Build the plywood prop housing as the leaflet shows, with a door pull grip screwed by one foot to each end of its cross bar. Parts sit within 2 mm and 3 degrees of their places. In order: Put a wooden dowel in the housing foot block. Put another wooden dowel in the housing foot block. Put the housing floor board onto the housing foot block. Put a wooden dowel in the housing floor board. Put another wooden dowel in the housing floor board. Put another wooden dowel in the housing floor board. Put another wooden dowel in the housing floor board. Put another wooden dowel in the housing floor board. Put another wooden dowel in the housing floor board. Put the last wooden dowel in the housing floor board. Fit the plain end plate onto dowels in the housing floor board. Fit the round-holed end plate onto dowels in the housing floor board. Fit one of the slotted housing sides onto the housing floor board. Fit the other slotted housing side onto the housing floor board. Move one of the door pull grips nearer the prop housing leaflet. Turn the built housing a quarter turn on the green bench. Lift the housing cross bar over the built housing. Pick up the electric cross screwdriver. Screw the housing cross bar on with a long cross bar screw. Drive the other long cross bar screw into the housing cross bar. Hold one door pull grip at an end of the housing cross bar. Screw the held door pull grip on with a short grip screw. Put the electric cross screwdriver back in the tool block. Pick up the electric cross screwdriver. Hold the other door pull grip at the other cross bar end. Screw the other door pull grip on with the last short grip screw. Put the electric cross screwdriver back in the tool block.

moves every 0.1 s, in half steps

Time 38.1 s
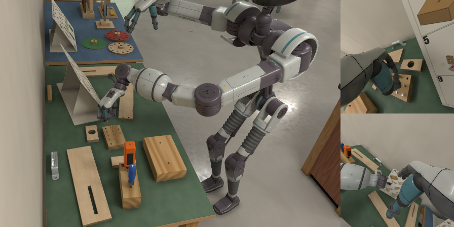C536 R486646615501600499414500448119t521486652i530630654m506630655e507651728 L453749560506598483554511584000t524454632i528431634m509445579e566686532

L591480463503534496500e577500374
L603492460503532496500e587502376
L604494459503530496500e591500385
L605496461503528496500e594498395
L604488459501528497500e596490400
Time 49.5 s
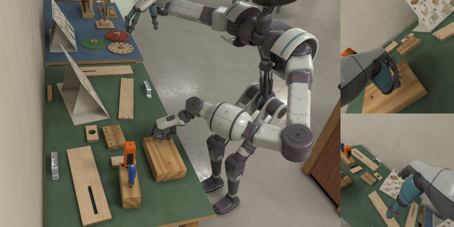C536 R486646615501600499414500448119t521486652i530630654m506630655e507651728 L520750535490599498598511519000t524451633i528435635m509446588e643682470

Li500501499
hold
hold
L497502499503500501500
L497506499
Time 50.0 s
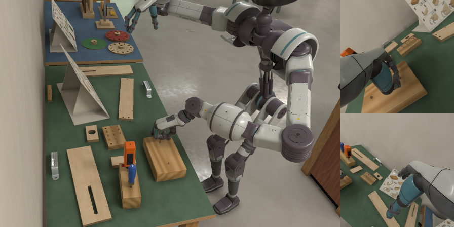C536 R486646615501600499414500448119t521486652i530630654m506630655e507651728 L520750535489599499598511519000t524451633i528435635m509446585e643682470

L497508499
L498508501
L500508500t500499500
L500508500
L500512500t501491496i501509496
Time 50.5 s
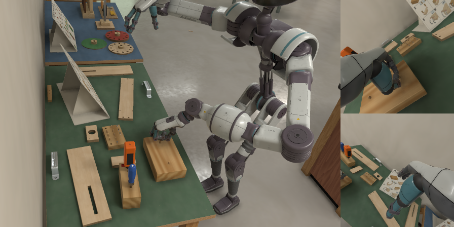C536 R486646615501600499414500448119t521486652i530630654m506630655e507651728 L519752535489599499597511519000t524451632i528435635m509446585e643683471

L500514500t503483491i503516490m500499499
L500518500t504479488i504520487m500499497
L502520499m500500496
L501522497499500498500m500500496
L499526498m500500497e496502502
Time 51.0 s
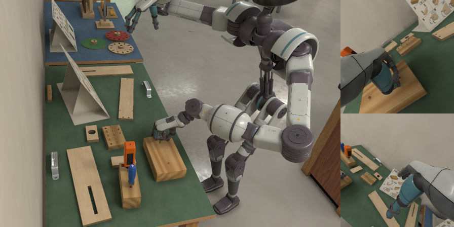C536 R486646615501600499414500448119t521486652i530630654m506630655e507651728 L520752535489599499598511519000t524450631i529436633m509445581e643683471

Lm500499497
hold
hold
L499530498
L499534498t503484491i503515491m500499497
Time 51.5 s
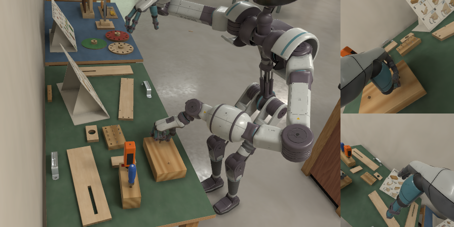C536 R487646615501600499414500448119t521486652i530630654m506630655e507651728 L520753535489599499597511519000t524450631i529436633m509444579e643683471

L499536498t502488494i502511494
L499540498t502492496i502507497m500499497
L501542497t501496499i501503500m500499497
L501544497t500501501i500499502m500499497
L499546498t501494498i499504499m500501502
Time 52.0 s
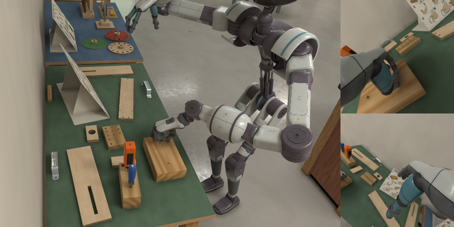C536 R487646616500600499414500448119t521486652i530630654m506630655e507651728 L519754535489599499597511519000t523451629i530436631m509443574e643684471

L501548497t503487494i502511495m500502505
Lt504483492i503514493m500501505
Lt504485493i504513494m500500501
Lt503489496i502510497m500499497
Lt501508505i500492506m499501514
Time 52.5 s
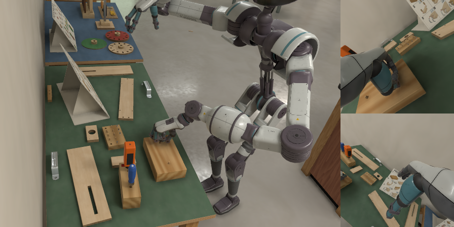C536 R487646616501600499414500448119t521486652i530630654m506630655e507651729 L519755535489599499597511519000t522451628i529436630m509444577e643684471

Lt501506505i500494506
L501546497i500493506
L501550497t500507505i499493506
L503554496
L503556496i499492507
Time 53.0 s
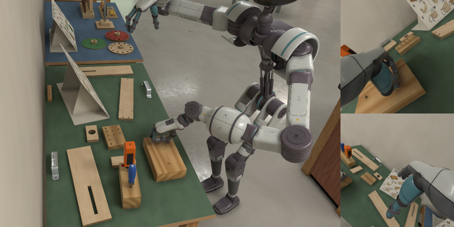C536 R487646616500600499414500448119t521486652i530630654m506630655e507651728 L519756535488599499597512519000t523451627i529435628m508445592e643685472

Lt501509505i499491506
Lt502501502i501498503m500500497
Lt502496500i501502501m500500496
Lt502498502i500500503
L501546497t501501504i499498505m501500496
